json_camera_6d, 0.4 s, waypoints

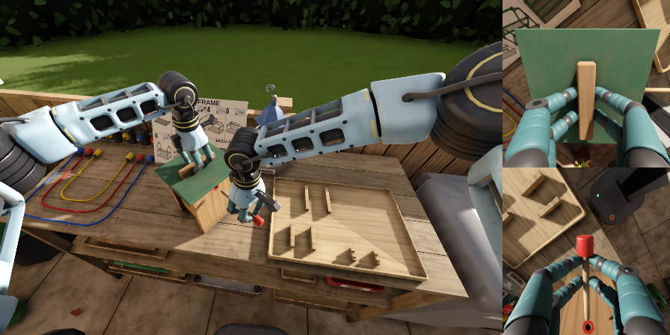R -10 118 521, 0 68 73, -68 54 -50, 5, tips 18 -11 130, 19 10 131, -19 10 131, -19 -10 131. L -159 -14 576, -1 68 74, 74 50 -44, 15, tips 19 16 130, 19 -16 130, -19 -16 130, -19 16 130. Base. Head 4 47. Camera 652, 0 -68 -73
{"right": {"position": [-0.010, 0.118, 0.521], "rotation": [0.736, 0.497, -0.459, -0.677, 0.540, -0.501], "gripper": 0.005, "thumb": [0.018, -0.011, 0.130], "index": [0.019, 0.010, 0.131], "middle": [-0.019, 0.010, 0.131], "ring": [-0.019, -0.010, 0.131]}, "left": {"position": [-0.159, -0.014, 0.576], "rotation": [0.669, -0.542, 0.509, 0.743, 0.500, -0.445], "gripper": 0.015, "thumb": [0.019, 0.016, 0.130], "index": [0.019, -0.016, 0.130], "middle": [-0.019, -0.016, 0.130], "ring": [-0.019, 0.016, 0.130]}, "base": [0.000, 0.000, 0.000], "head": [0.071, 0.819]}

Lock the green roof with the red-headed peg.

{"right": {"position": [-0.021, 0.112, 0.527], "rotation": [0.736, 0.497, -0.459, -0.677, 0.540, -0.501], "gripper": 0.000, "thumb": [0.018, -0.004, 0.127], "index": [0.019, -0.001, 0.127], "middle": [-0.019, -0.002, 0.125], "ring": [-0.019, 0.005, 0.125]}, "left": {"position": [-0.160, -0.015, 0.574], "rotation": [0.666, -0.542, 0.512, 0.746, 0.500, -0.440], "gripper": 0.023, "thumb": [0.019, 0.020, 0.130], "index": [0.019, -0.020, 0.131], "middle": [-0.019, -0.020, 0.130], "ring": [-0.019, 0.020, 0.130]}, "base": [0.000, 0.000, 0.000], "head": [0.070, 0.819]}
